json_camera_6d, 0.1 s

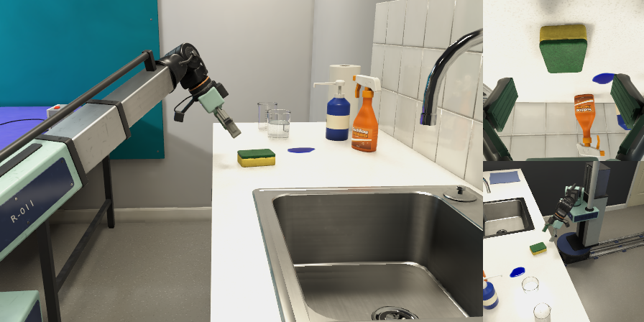R -22 -79 1216, 56 75 35, -22 -27 94, 96. Base. Camera 1266, 0 -96 -28
{"arm": {"position": [-0.022, -0.079, 1.216], "rotation": [-0.800, 0.599, -0.019, -0.225, -0.270, 0.936], "gripper": 0.096}, "base": [0.000, 0.000, 0.000]}

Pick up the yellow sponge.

{"arm": {"position": [-0.009, -0.066, 1.222], "rotation": [-0.801, 0.598, -0.018, -0.223, -0.271, 0.936], "gripper": 0.096}, "base": [0.000, 0.000, 0.000]}
